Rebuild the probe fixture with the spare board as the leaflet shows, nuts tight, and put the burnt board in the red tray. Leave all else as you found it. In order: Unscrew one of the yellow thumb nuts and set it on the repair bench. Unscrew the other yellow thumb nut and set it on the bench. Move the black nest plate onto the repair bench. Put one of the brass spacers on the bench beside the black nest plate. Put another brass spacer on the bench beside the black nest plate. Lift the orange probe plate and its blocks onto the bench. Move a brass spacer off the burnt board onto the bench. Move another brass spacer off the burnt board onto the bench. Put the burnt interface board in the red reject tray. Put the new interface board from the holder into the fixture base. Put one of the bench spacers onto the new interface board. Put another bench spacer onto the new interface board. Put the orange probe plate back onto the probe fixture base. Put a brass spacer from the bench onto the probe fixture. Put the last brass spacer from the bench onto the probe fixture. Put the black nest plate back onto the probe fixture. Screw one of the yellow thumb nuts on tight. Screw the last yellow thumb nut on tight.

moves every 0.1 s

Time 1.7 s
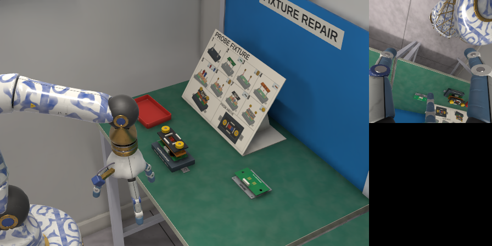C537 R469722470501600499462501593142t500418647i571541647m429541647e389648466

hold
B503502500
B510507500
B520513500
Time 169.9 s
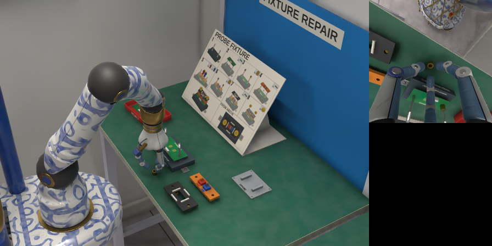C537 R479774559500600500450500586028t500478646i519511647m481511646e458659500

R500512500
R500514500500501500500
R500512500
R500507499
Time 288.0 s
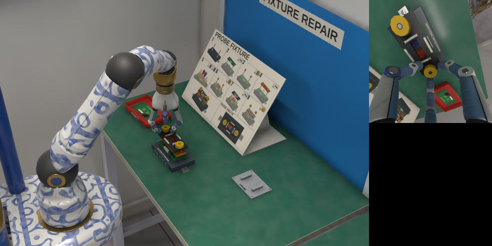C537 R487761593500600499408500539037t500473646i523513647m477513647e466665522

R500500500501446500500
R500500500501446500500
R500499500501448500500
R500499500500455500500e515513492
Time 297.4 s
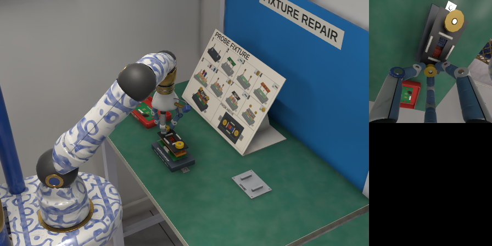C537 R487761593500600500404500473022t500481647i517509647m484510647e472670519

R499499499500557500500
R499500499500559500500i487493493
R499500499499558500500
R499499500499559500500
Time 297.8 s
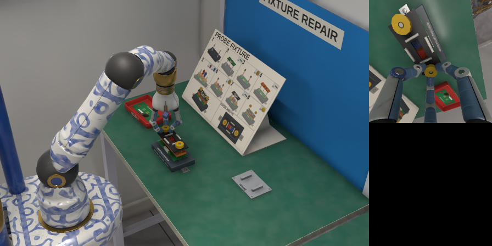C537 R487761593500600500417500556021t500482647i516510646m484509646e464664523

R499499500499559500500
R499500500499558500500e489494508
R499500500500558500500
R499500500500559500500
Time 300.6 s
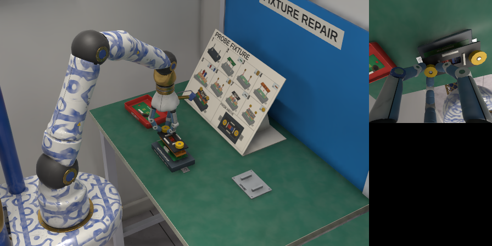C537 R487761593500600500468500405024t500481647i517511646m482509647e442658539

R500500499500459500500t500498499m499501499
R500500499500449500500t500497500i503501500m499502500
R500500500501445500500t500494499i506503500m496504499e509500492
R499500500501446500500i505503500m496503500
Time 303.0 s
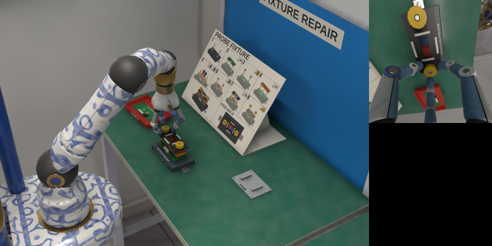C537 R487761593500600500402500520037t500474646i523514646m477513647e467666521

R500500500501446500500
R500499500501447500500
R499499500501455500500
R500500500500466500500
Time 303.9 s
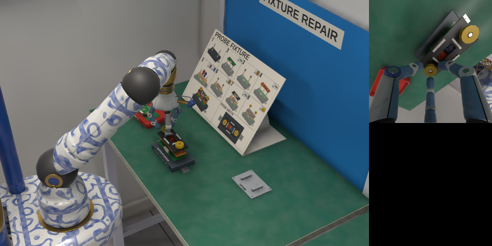C537 R487761593500600500426500433035t500475646i523513646m478513647e475672517

R499501500500501500500t500504500
Rt500504500i497498500m505497500
R500500499500501500500t500504500i497498500m504497500
R500499499500504500500t500504500i497498500m504497500
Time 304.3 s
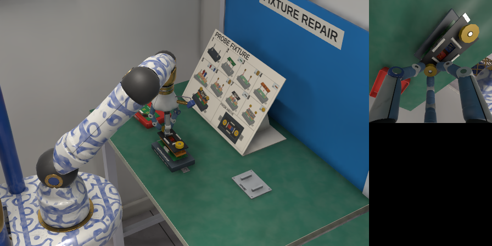C537 R487761593500600500424500435026t500479647i519511646m483510647e475672517

R500500500500514500500t500504500i496498500m501500499
R500500500500527500500t500499500i496498500m500500499
R500500499500541500500t500501499i500501500m501498499e490492505
R500500499499550500500t500505498i496497498m507494497
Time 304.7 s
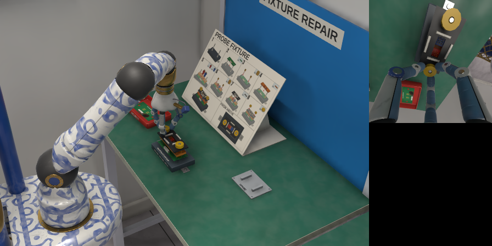C537 R487761593500600500403500477025t500479647i517510647m483511647e472669518

R500500500499554500500t500511496i491495495m512491494
R500500500499555500500t500513494i487492493m515490492
R500500499500555500500t500512495
R500500499500554500500i488493494m514491493
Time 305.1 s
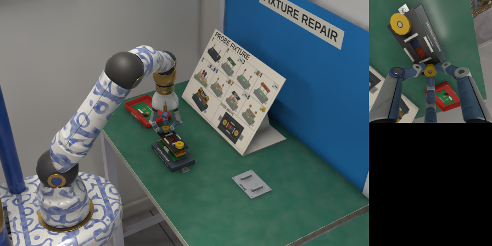C537 R487761593500600500417500556021t500481646i516509646m484510646e465665522

R500499499499554500500
R500499499499554500500
R500500499499554500500
R499500499499554500500e490496507
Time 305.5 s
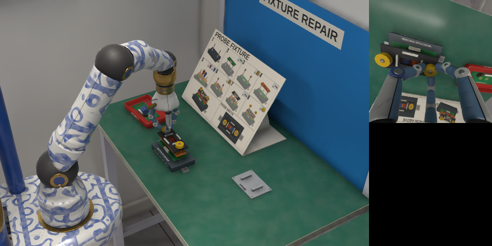C537 R487761593500600500484500599021t500481646i516510646m485511646e458661526

R499500499499554500500
R499500499500554500500
R499500500500555500500
R499500499499555500500
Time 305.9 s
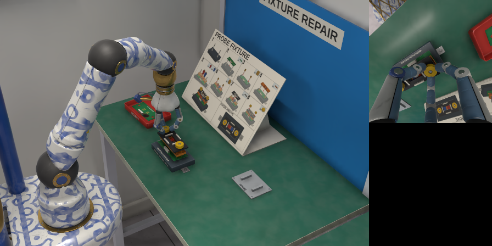C537 R487761593500600500562500579021t500481646i516510646m485511646e454660529

R499500500499554500500
R499500500500554500500
R499500500500554500500m513489493
R500500500499554500500
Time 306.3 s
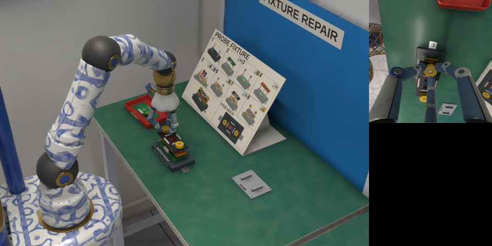C537 R487761593500600500600500508021t500481646i516510646m485510646e449659532

R500500500499554500500
R500500500500554500500
R500500500500554500500e495499503
R500500500500554500500
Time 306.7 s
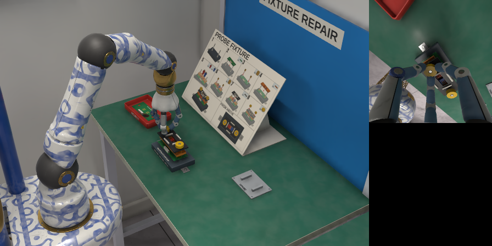C537 R487761593500600500580500441021t500481646i516509646m485510647e446658535

R500500500499554500500
R500500501499554500500
R500500501499555499500
R500500500500553499500
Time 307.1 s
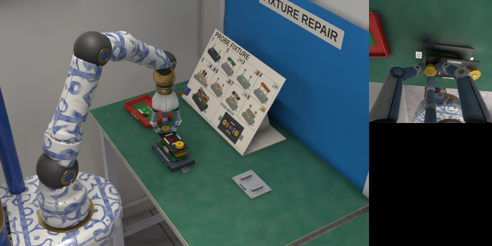C537 R487761593500600500511500401021t500481647i516510646m484510647e443658537

R501500500500545500500
R501500500500534500500
R501500500499520500500
hold
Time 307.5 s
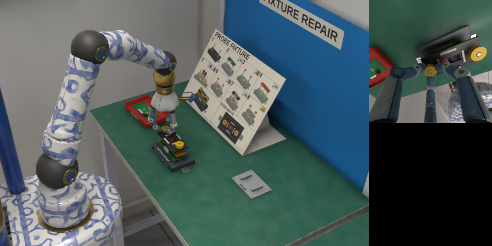C537 R487761593500600500459500409021t500481647i516510646m484510647e441658539

hold
hold
Rt500506498i494497497m507495497
R501500500500496499500t500501500i499500500m501500500
R501500500501485500500t500499500i501500500m499500500
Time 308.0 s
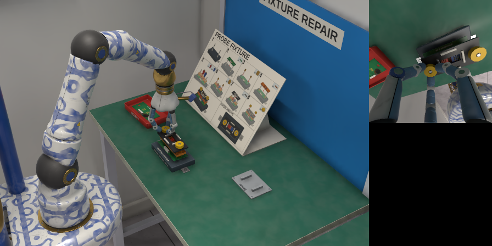C537 R487761593500600500464500407023t500480647i516511646m483511647e441658539

R501500500501472500500t500498500i502500500m499500500
R500500500500459500500t500498500i502500500m499501500
R500500500500450500500t500497500i503501500m499502500
R500500500500446500500t500495500i506503500m495503499
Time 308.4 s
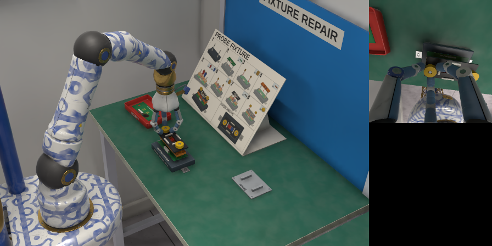C537 R487761593500600500527500404028t500477647i519512646m481512647e443658537

R500500500501445500500i505502500e509500492
R499500500501445500500
R500500499500445500500
R500499500500445500500
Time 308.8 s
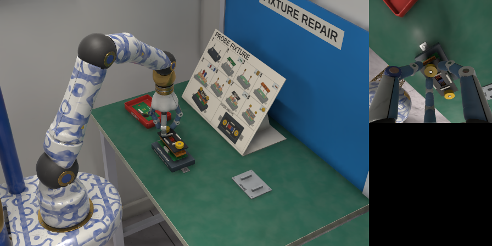C537 R486761593500600500590499456038t500474647i523513646m473510647e447658535

R501499500501446501500
R502499500501445500500m504502500
R501500500500445500500m503502500
R499500500500444500500
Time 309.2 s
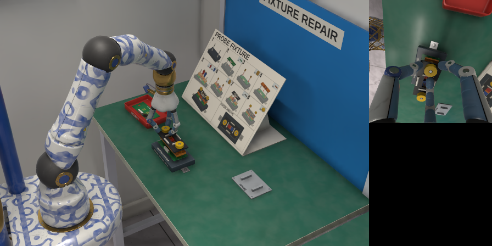C537 R487761593500600500596500527037t500474647i523513646m476512647e450659532

R500500500501445500500
R500500501501445501500e512504491
R500500500500445501500m503500499
R500500500500445500500
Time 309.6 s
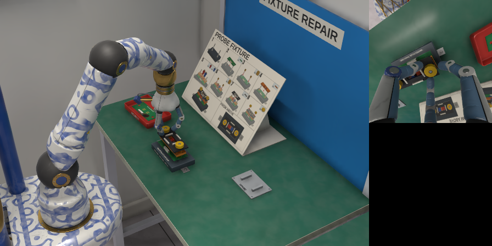C537 R487761593500600500536500593037t500474647i523513646m477513647e454660529

R500500500500445500500
R500500500501445500500
R500499500501446500500m499500500
R499499499500445500500e515506491
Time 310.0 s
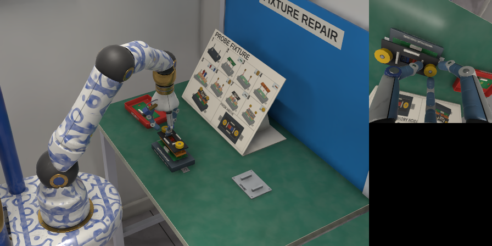C537 R487761593500600500455500589037t500474647i523513646m477513646e459662526

R500500500500445500500
R501500500501445500500
R500500500501446500500
R499500499500445500500
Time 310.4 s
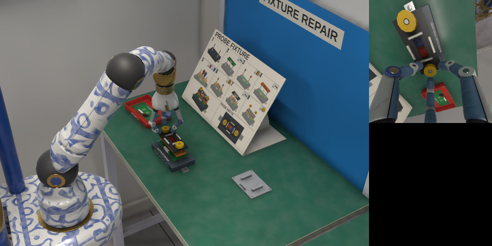C537 R487761593500600500404500527037t500474647i523513646m477513646e465665522

R500500500500446500500
R500500500500445500500
R500500500501447500500
R500500500501454500500e516513491
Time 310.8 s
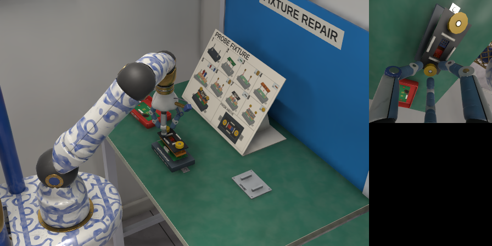C537 R487761593500600500414500449037t500474647i523513646m477513646e472670518

R500499500500466500500
R500499500500481500500
R499500500
hold
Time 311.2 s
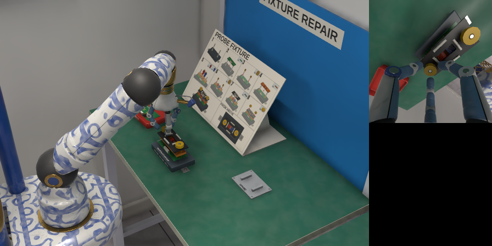C537 R487761593500600500428500430037t500474647i523513646m477513646e476673516

R500500500500500500500
hold
Rt500504499i498499500m502499500
Rt500506499i496498500m504498500
Rt500505500
Rt500504500i496498500m504498500
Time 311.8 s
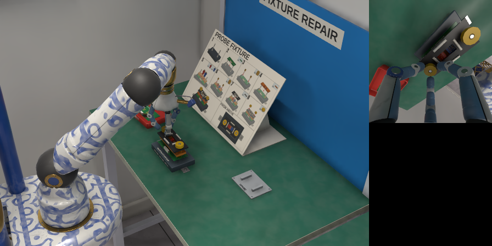C537 R487761593500600500429500430030t500479646i520512646m479512646e476673517

Rt500504500i496498500m504498500
Rt500499500i496498500m504498500
Rt500499500i496497500m504498500
Ri501500500m504498500
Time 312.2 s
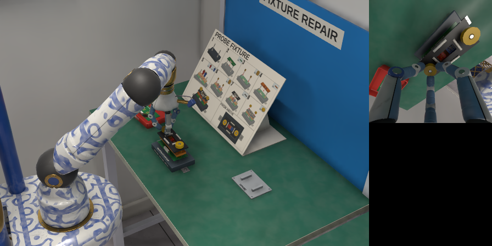C537 R487761593500600500429500430025t500478647i518510647m484510647e476673516

Rt500505499i495497498m504497498
Rt500514494i484491491m515491491
Rt500518492i478487487m520488487
hold
R500500500500502500500i480488488
R500500500500514500500
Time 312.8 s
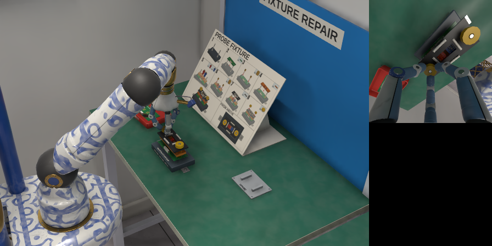C537 R487761593500600500426500433021t500481646i516509646m485509646e476673517

R500499500500528500500i480489488
R500500500499541500500
R500500500499550500500t500518491i477488486m521487486
R500499500500554500500t500520490i474486484m524485484
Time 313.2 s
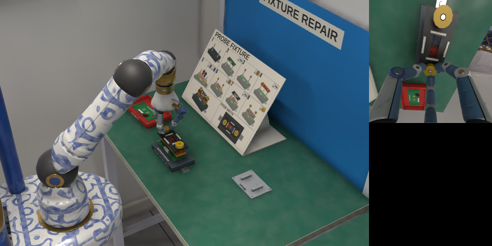C537 R487761593500600500400500492021t500481646i516509646m485509646e470668520

R500500500500556500500t500522488i472485481m526484481
R500500500499556500500
R501500500499555500500e487493508
R500500499500555500500
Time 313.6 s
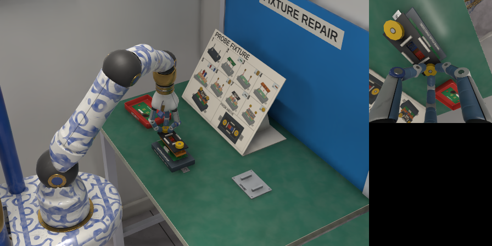C537 R487761593500600500427500569020t500482646i516510646m486510645e463664523

R500499499500556500500
R500500499499555500500
R500500499499555500500m524482482
R500499500499555500500
